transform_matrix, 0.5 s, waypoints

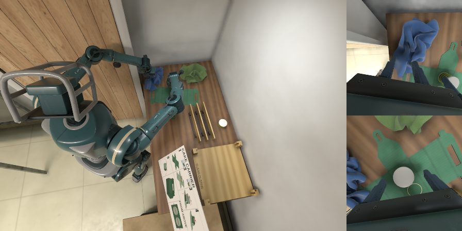R 640 -142 65, 25 2 -97, 11 -99 1, 100. L 601 73 109, 24 13 -96, 43 -90 -2, 44. Base. Camera -24 -460 1179, 37 18 -91, 51 -86 4
right matrix: 0.962 0.109 0.250 0.640 0.109 -0.994 0.016 -0.142 0.251 0.011 -0.968 0.065; gripper: 0.100
left matrix: 0.873 0.426 0.236 0.601 0.407 -0.905 0.128 0.073 0.268 -0.016 -0.963 0.109; gripper: 0.044
base: 0.000 0.000 0.000

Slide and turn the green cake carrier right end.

right matrix: 0.918 0.394 0.038 0.558 0.394 -0.919 0.005 -0.182 0.037 0.010 -0.999 0.064
left matrix: 0.873 0.426 0.236 0.601 0.407 -0.904 0.128 0.073 0.268 -0.016 -0.963 0.082
